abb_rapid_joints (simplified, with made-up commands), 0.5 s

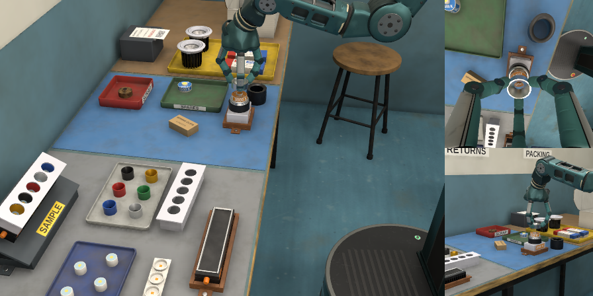R joints 6 20 85 -16 -69 -156, 553 -78 120, 0 0 -100, -87 49 0, 37, tips 0 -26 152, 23 13 152, -23 13 153. Torso joints 788. Base. Camera 574 1067 736, 2 -81 -59, -100 -2 0
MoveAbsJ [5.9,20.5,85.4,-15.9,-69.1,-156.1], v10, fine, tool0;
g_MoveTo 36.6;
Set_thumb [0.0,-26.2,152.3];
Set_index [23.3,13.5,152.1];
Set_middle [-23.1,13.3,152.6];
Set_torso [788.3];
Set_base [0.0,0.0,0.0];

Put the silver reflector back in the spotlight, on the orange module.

MoveAbsJ [5.8,20.0,81.4,-16.5,-64.8,-154.6], v50, fine, tool0;
g_MoveTo 21.7;
Set_thumb [0.0,-16.9,149.1];
Set_index [11.6,6.9,147.1];
Set_middle [-10.8,6.2,147.4];
